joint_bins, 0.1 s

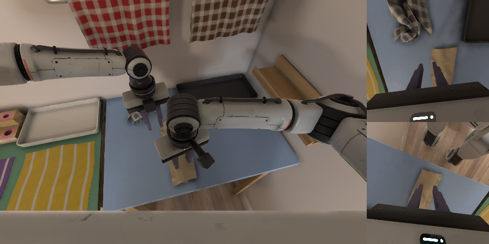R joints 64 14 -86 109 65 -95 67, 328 4 70, 1 1 -100, -44 90 1, 34. L joints 87 26 -106 89 91 -72 -97, 470 105 72, -4 -4 -100, 35 -94 2, 32. Torso joints 377. Base. Head 0 56. Camera 141 0 574, 56 0 -83, 0 -100 0

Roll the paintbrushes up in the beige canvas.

125 127 127 126 125 128 139 61 124 122 130 122 125 126 123 63 132 128 128 128 128 128
